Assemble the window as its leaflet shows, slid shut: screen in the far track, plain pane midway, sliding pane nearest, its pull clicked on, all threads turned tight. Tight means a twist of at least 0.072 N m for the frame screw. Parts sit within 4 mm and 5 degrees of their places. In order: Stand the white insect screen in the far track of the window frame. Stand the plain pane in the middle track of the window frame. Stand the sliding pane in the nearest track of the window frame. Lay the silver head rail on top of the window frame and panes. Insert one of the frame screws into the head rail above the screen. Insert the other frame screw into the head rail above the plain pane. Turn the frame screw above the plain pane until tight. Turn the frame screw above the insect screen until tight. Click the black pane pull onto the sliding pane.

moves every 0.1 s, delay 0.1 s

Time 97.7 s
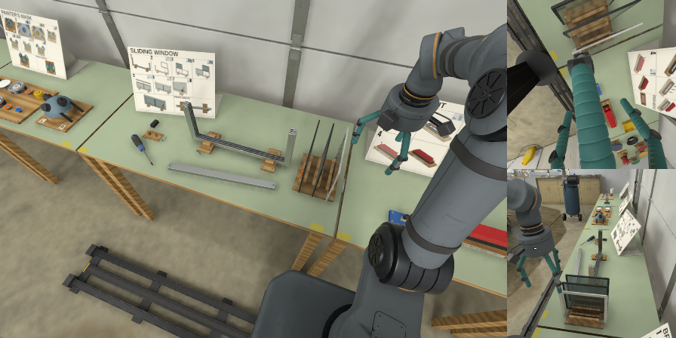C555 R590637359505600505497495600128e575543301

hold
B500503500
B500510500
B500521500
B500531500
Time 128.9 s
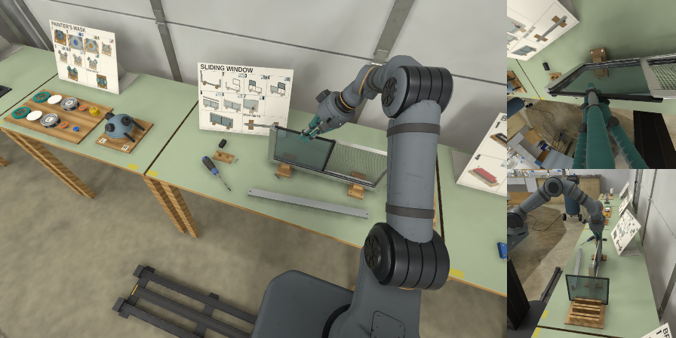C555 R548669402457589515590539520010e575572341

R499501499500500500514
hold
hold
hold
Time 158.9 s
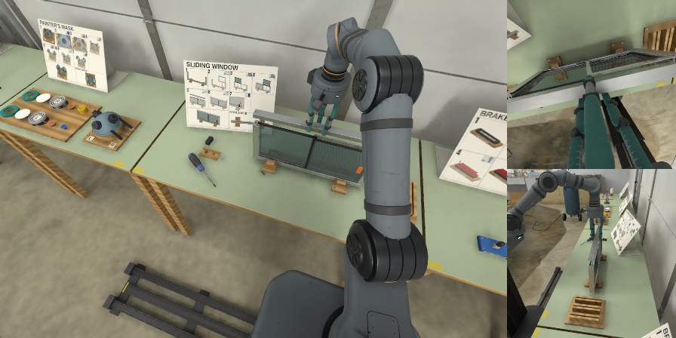C555 R556652397500600500598500518044e559567339

R500508499
R501516499
R501514499
R500507499
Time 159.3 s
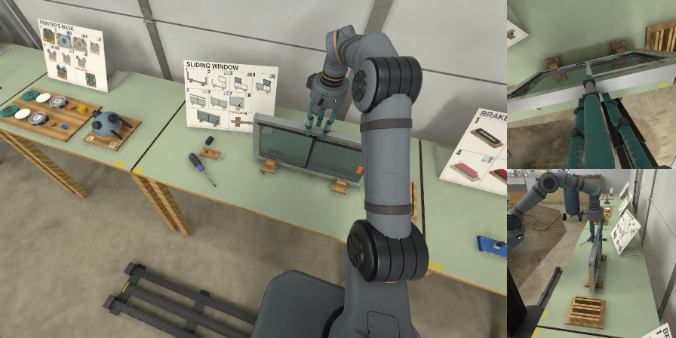C555 R556657397500600500598500518044e559568340

hold
R500499499
hold
hold
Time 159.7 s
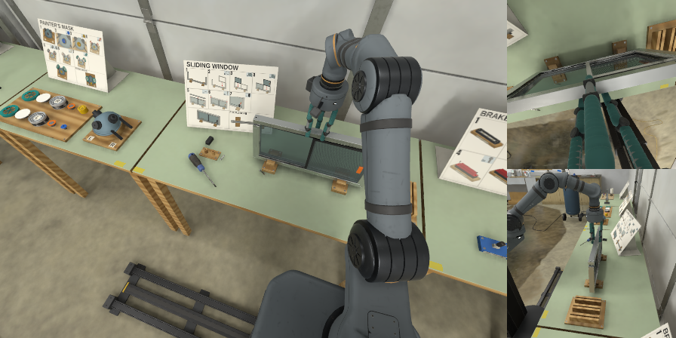C555 R556658397500600500598500518044e559568340

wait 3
R501499500
R502501501500501501500
R503502501
R503503500
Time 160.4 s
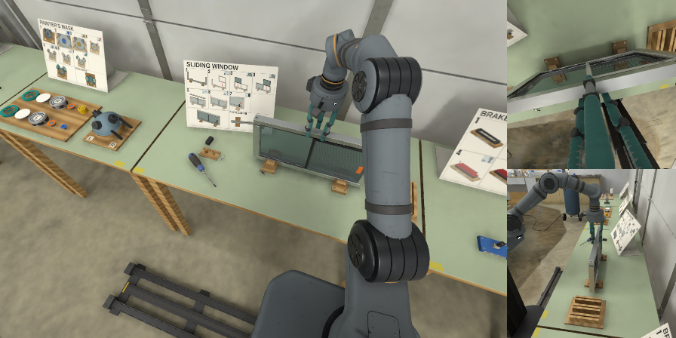C555 R556658397499600500598501518044e560568340

R503503500
R501503499500500501500
R501502500
R501504500
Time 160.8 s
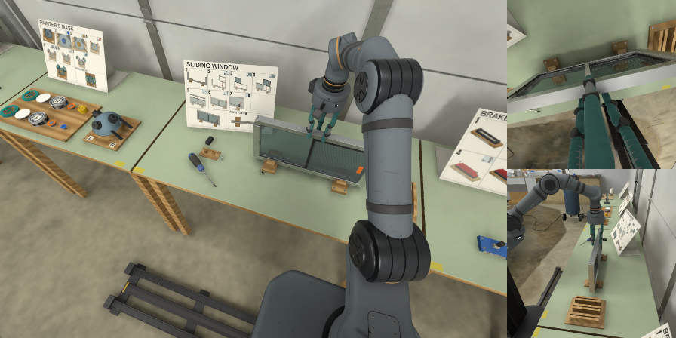C555 R557660398498600500598502518044e561569341

R501506500
R500499500
hold
R501499501
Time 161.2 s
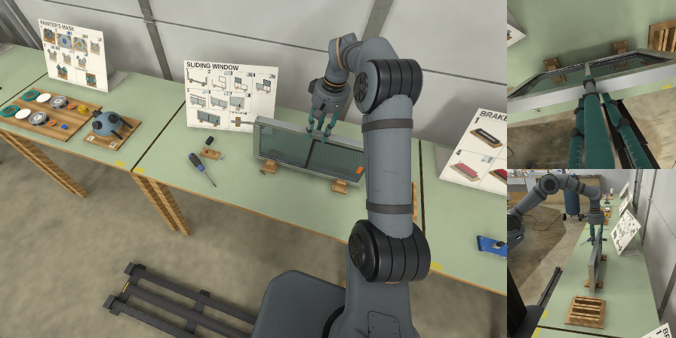C555 R557660398498600499598502518044e561569342

hold
hold
hold
hold
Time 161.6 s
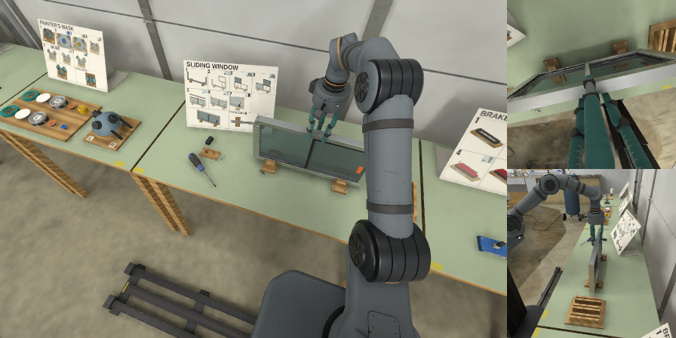C555 R558660398498600500598502517044e561569341

R499497499
R498496499
R496497499
R495498499
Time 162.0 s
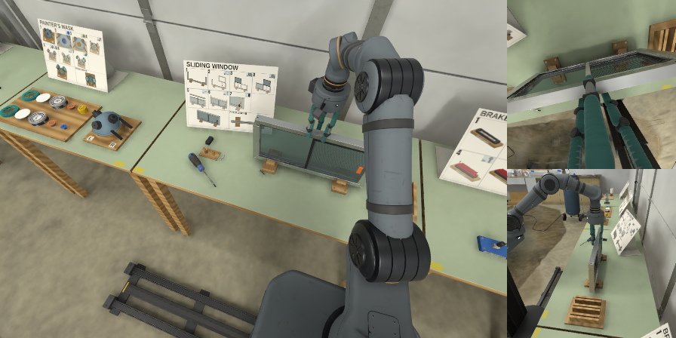C555 R557660397498600500598502518044e561569341

R496498500
hold
hold
hold
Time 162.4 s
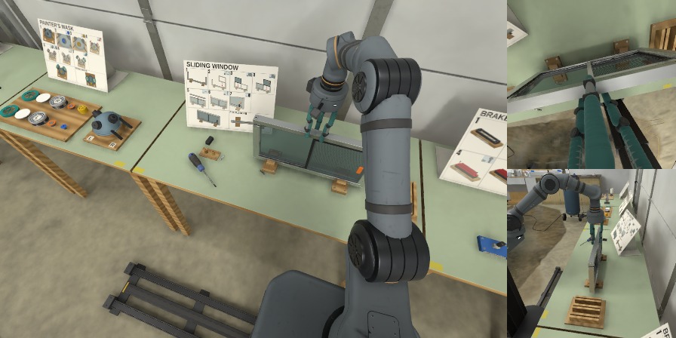C555 R556660397498600500598502518044e560569341

R501499499
R501500499500499500500
R501501499
R500502499
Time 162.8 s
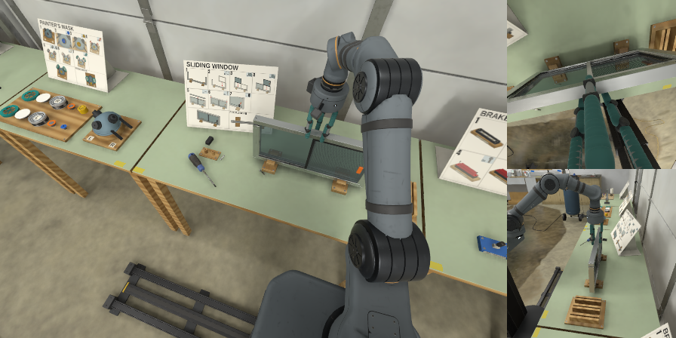C555 R556660397498600499598502519044e560569341

R500503499
R500504500
hold
R499501500
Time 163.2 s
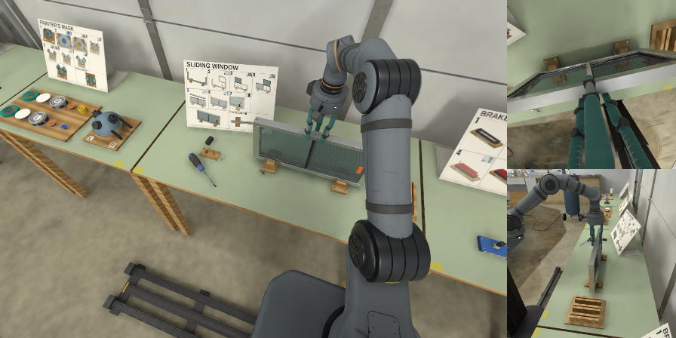C555 R556662397498600500598502518044e560569341

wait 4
R499500500
R499499500
R499499500500500500500
R499499500
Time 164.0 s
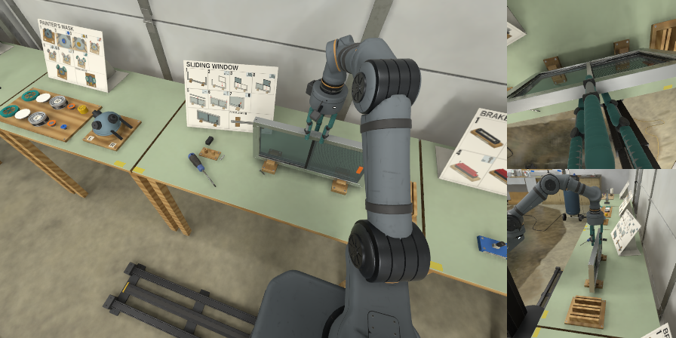C555 R556662397498600500598502518044e560569341

R499500500
R500501500
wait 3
R500499500
hold
hold
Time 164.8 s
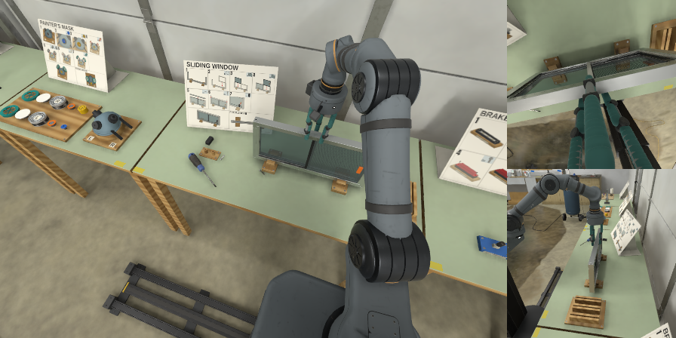C555 R556662397498600500598502518044e560569341

hold
R500500500500500500512
hold
hold
hold
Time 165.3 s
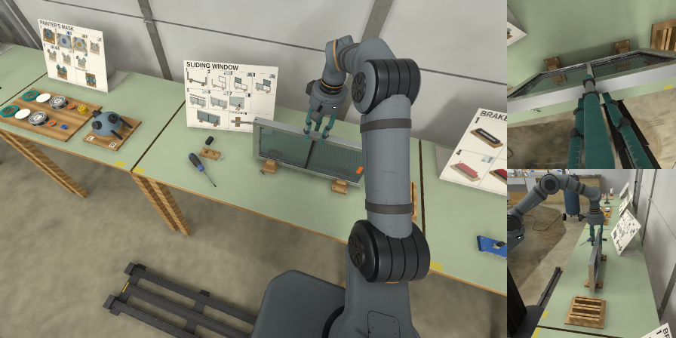C555 R556662397498600500598502518054e560569341

R500496500500500500466
R499483498
R493475490500497500500
R482480473501491499500
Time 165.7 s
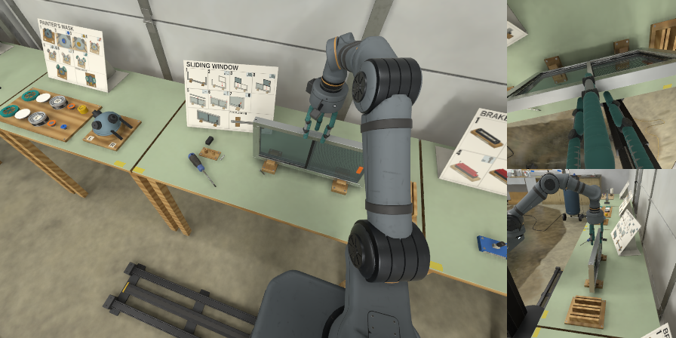C555 R555658397498600500598502518050e560568340

R472489460503485499500
R467498457504480499500
R465509464503478499500
R462523481503478500500
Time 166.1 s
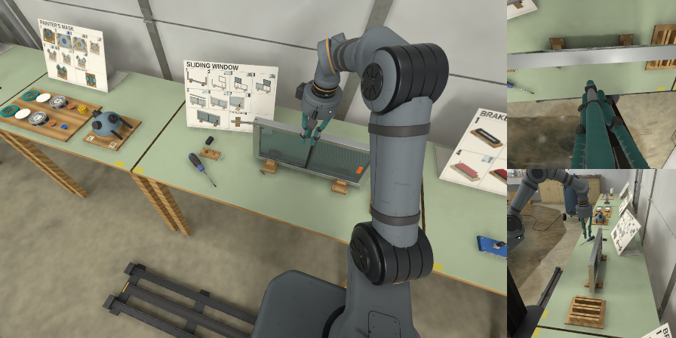C555 R543653381499600506591498542022e554553324

R461534498503478500500
R465540512503478500500
R468541520504478501500
R470541524504478502500
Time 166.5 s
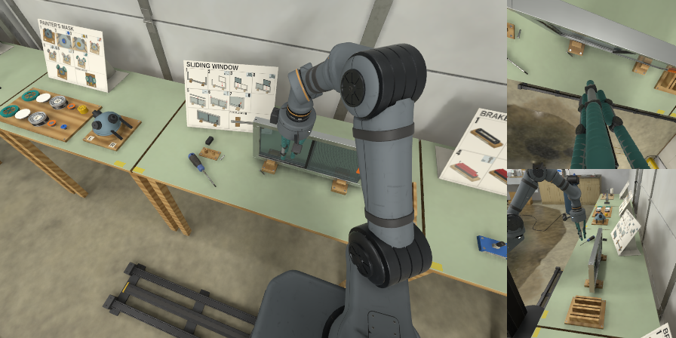C555 R529666380498600510574495567022e547557328

R470541525504477503500
R470541525505477503500
R471541525505478503500
R471542523505478503500
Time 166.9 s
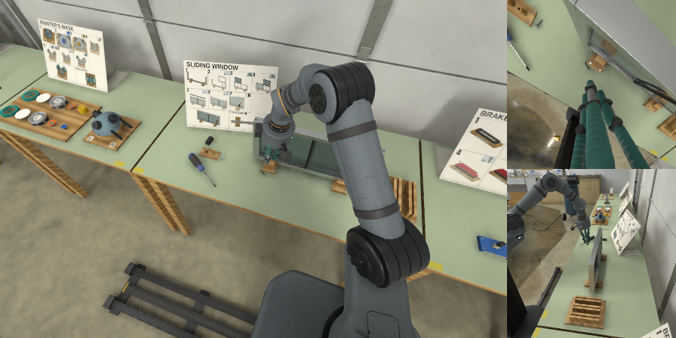C555 R515685390491599513547493588022e539572339

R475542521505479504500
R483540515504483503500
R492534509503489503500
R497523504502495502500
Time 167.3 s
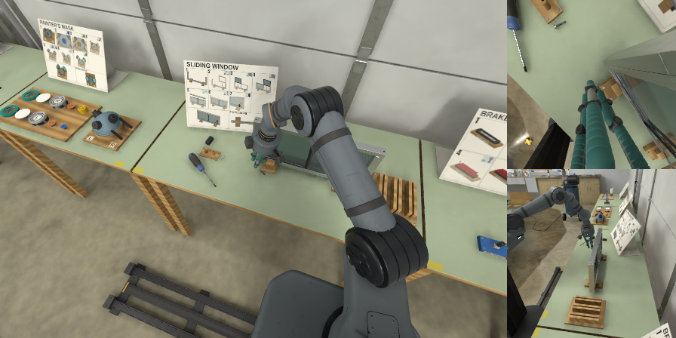C555 R505703398483598514519489598022e535591347

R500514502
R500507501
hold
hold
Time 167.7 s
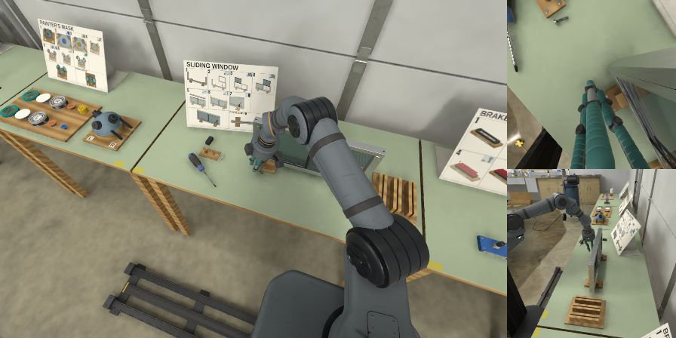C555 R504710399481597515514488598022e534597349

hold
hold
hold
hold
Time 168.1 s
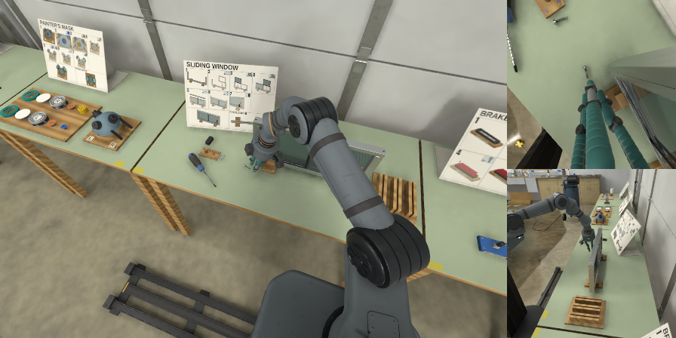C555 R504710399481597515515488598022e535597349

R493494505500501501500
R486487509501502502500
R479483513503503503500
R476485515504503504500
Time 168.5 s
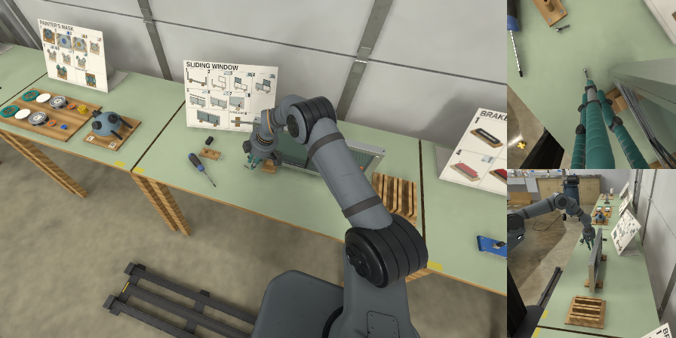C555 R501708401479597516516488598022e533596349

R481499512503503504500
R491515507502503503500
R497518503502502502500
R499512501502501502500
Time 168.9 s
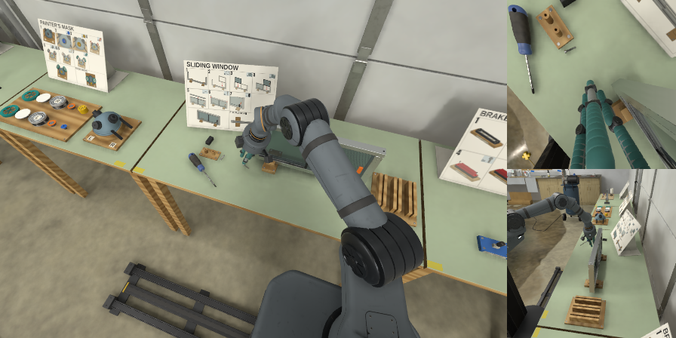C555 R493708406475595521522484596022e530601349

hold
R501501500
R500501500
hold
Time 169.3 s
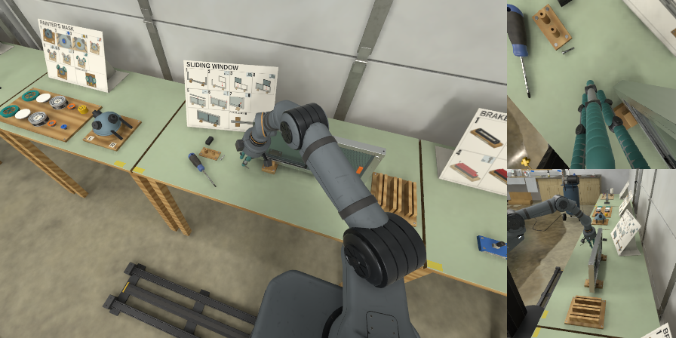C555 R493710406474594523523483596022e531602349

hold
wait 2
R501500499
R503500499 B500502500
R505500498 B500505500
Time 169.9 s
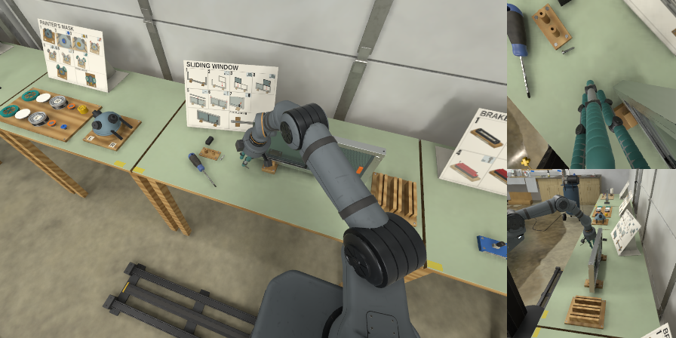C555 R493710406474594523523483596022e531602349

R507500498 B500508500
R509500497 B499511500
R512500496 B499512500
R512500495 B501513500
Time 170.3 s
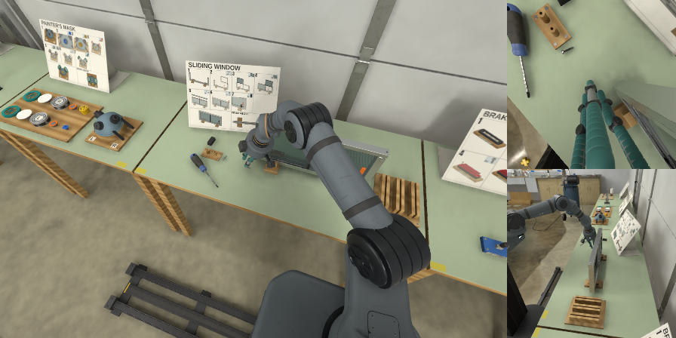C555 R496710405474594523523483596022e533600348

R514500496 B500514500
R515501496 B499515500
R513500494 B500515500
R512500495 B500514500
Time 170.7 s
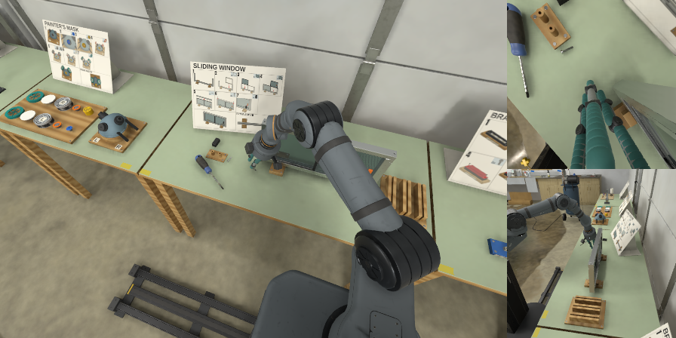C555 R502710403474594523523483596022e538599348

R513500496 B500512500
R512500496 B500511500
R509500496 B500509500
R506500497 B500507500
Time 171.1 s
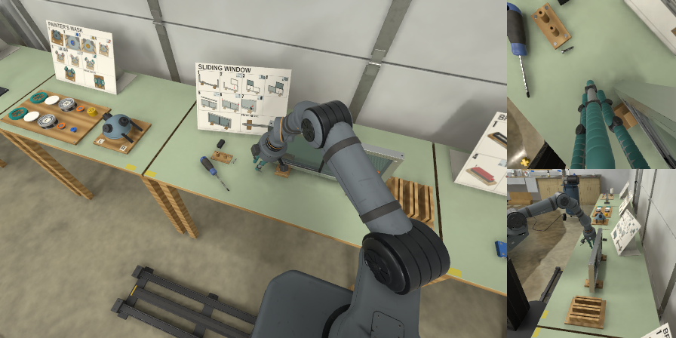C555 R508710401474594523523483596022e542598346

R504500499 B500505500
hold
hold
hold
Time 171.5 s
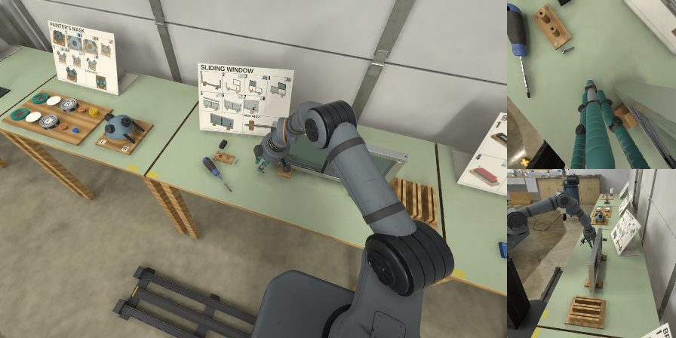C555 R510710400474594523523483596022e544597346

R496501498497499495500
R492502497494497490500
R489503499493497488500
R492503500493497487500
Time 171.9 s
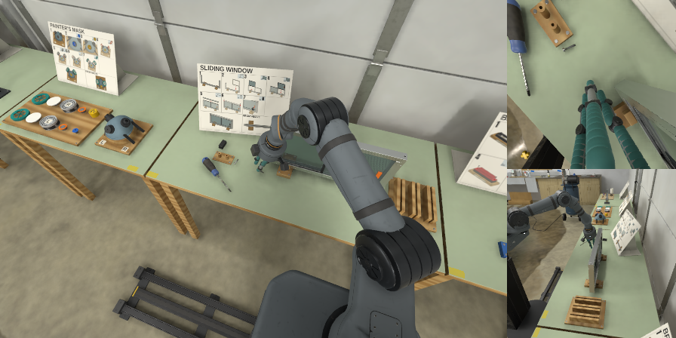C555 R508711400480596518519486597022e538596349

R497502502493497487500
R499502504493498488500
R499502503495499490500
R498502502498499494500
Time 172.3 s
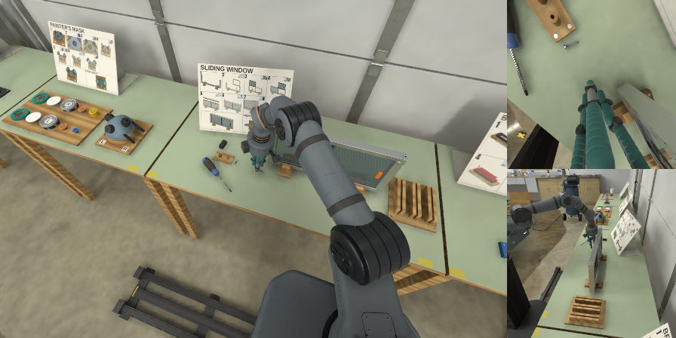C555 R506712400497600506513495599022e526603352

R499500501499500497500
hold
R500500501
hold
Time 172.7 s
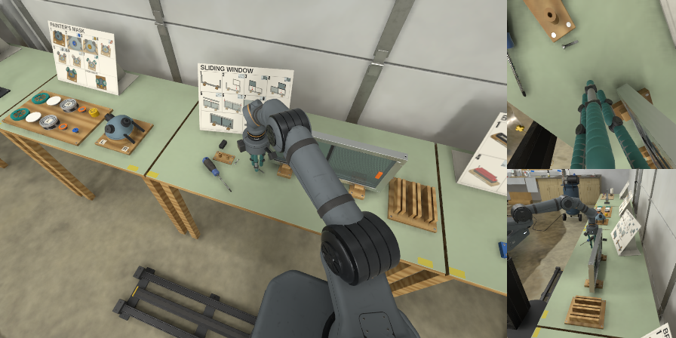C555 R505712401502600503513497599022e523607352

hold
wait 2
R501507503
R501513505
R501513504
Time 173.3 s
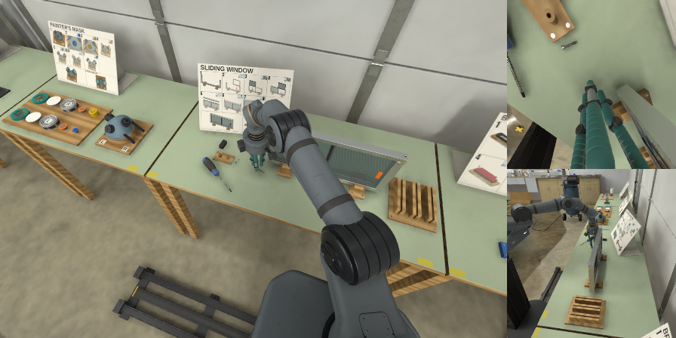C555 R506713401502600503513496599022e523609352

R500508502
hold
R500501500
hold
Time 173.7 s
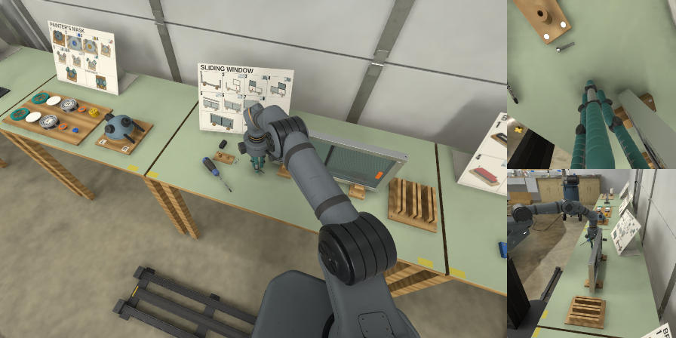C555 R506717402502600503513497599022e523614352

hold
hold
R500501500500501500500
R500502500
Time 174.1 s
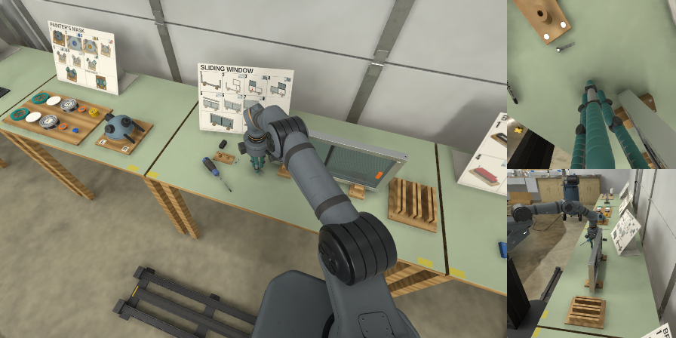C555 R506717402502600503513496599022e523614352

R499503500
R499503500
R500503500
R500500500
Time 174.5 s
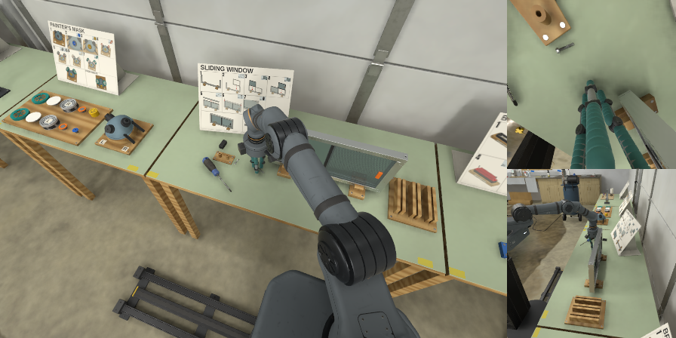C555 R506718402502600503514496599022e523615352

hold
hold
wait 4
R500501500500500500478
hold
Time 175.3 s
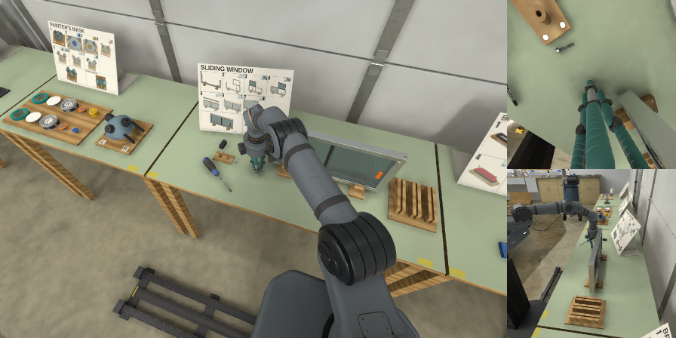C555 R506718402502600503514497599022e523615352

hold
hold
hold
hold
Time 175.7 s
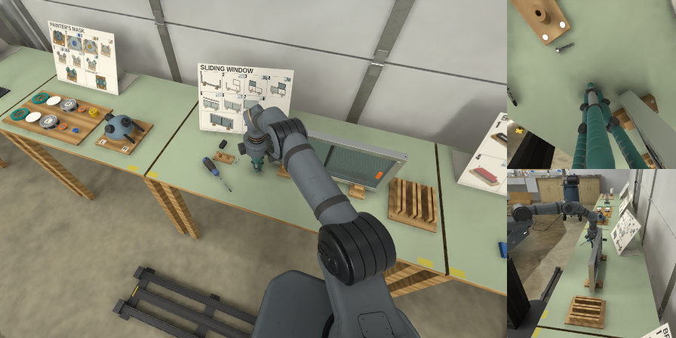C555 R506718402502600503514497599011e523615352

hold
hold
hold
hold
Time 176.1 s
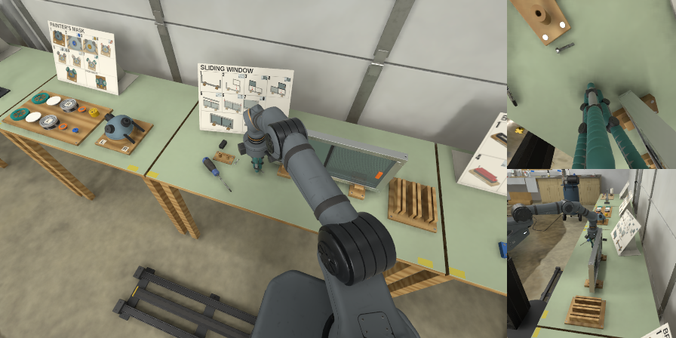C555 R506718402502600503514496599010e523615352

R500485499
R498470497500502500500
R493461491500511501500
R488460483499522501500
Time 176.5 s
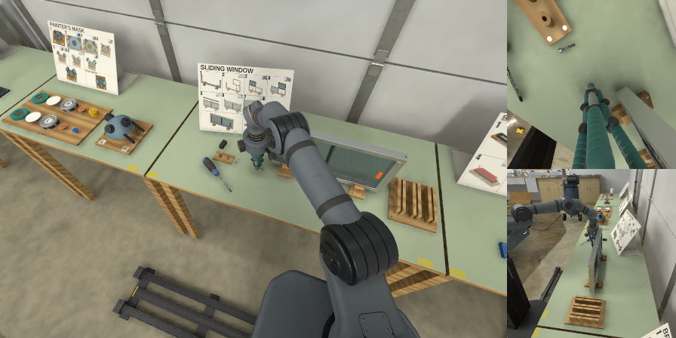C555 R505710401502600504517496598010e523603351

R485462479499530500500
R486465477498535500500
R498467476498538500500
R513469478499538500500
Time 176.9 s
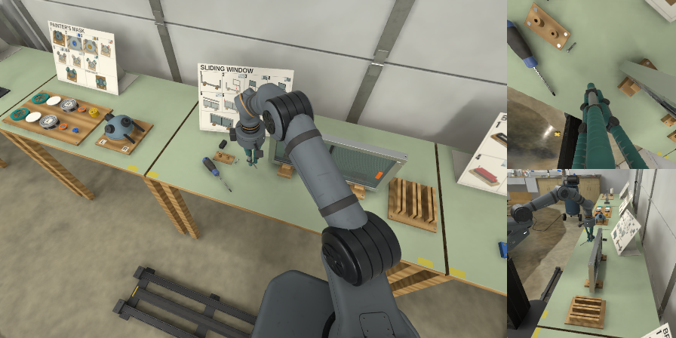C555 R500695394503600503554496584010e520590347

R528474482499537500500
R535480486501537500500
R536487492508534499500
R534490495515530496500
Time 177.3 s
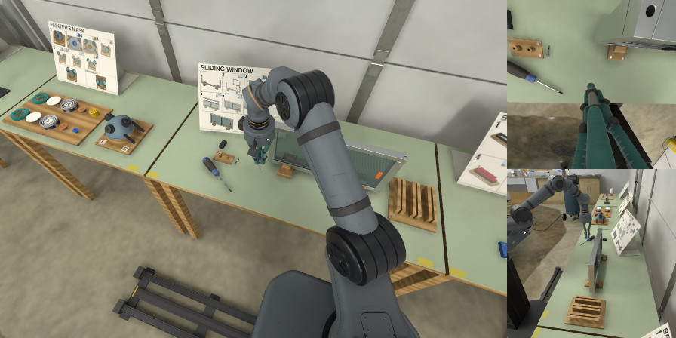C555 R510683386504600502591496541010e527575341

R531490495517527493500
R529489495516526492500
R529490496515526490500
R533490496515528487500
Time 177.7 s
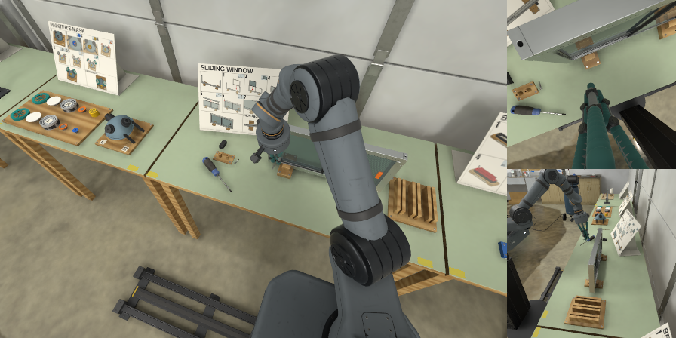C555 R524679384516596521599484497010e530564333

R535488496516530484500
R536487495515531482500
R539487494513527479500
R544485493513520476500
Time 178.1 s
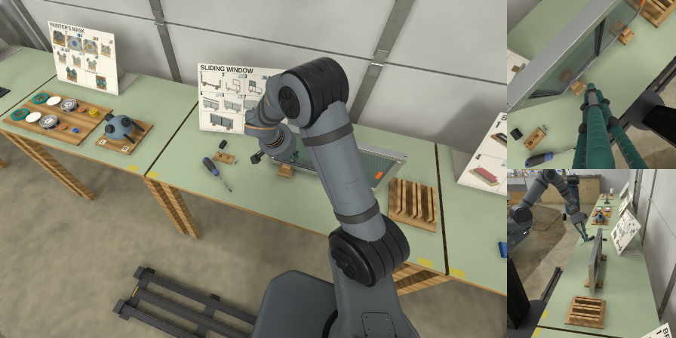C555 R540674381547584527582470451010e524565331

R550483492514512472500
R554480491514505469500
R555479491514502467500
R554479491514500467500
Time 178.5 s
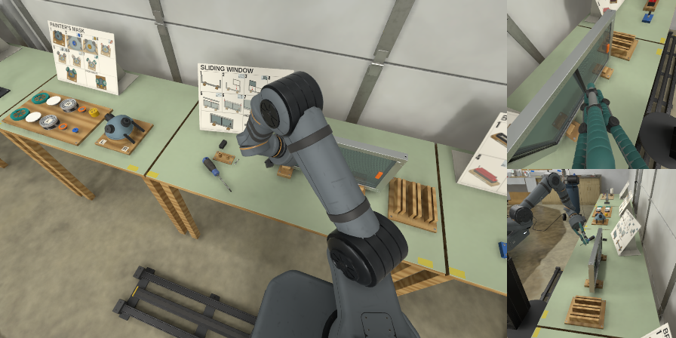C555 R561666377580553529555456429010e518574335

R553479491512500472500
R553480491508500481500
R554482490504500489500
R554483489
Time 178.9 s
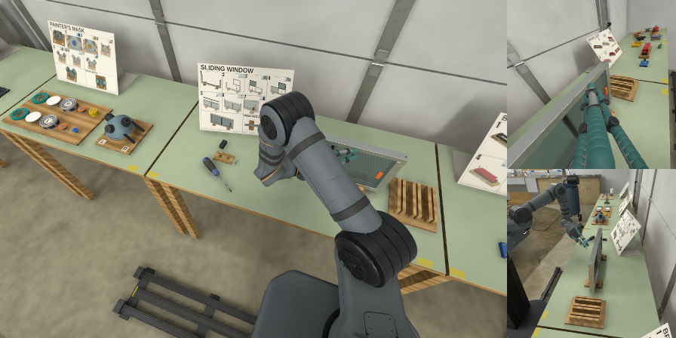C555 R588656373593511534535451420010e525589343

R554485491
R555488495
R552494500
R545501506
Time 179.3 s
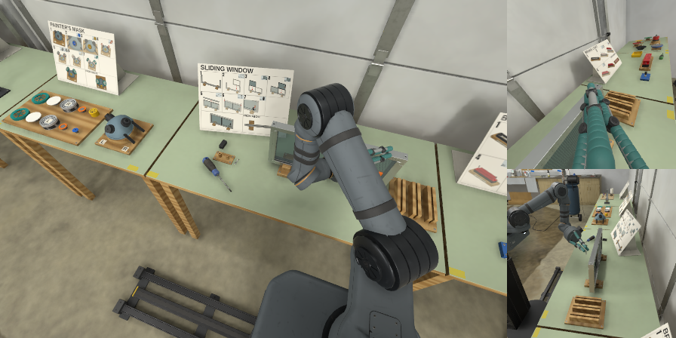C555 R609651370594509534534451420010e541584344

R534504508
R522504507
R511503505
R504502503
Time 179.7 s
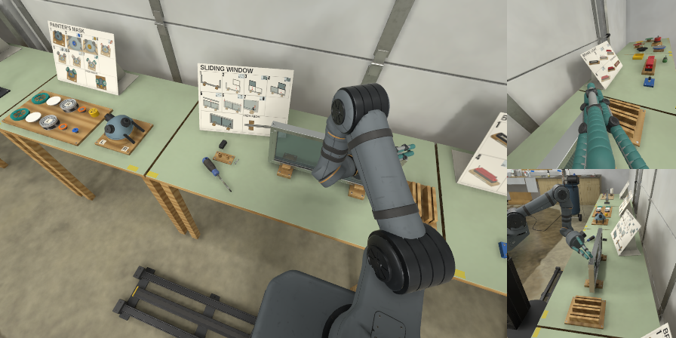C555 R625652373594509534534450420010e556586346

R501501501
hold
hold
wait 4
R499501499502500500500
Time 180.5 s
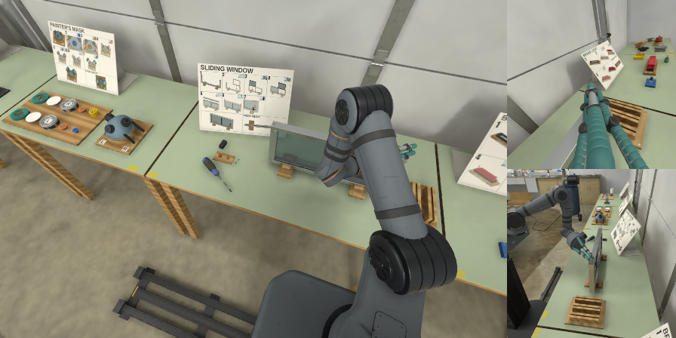C555 R626652373594509534534450420010e558586346

R498503498503499500500
R498504499
R500504500
R500500500
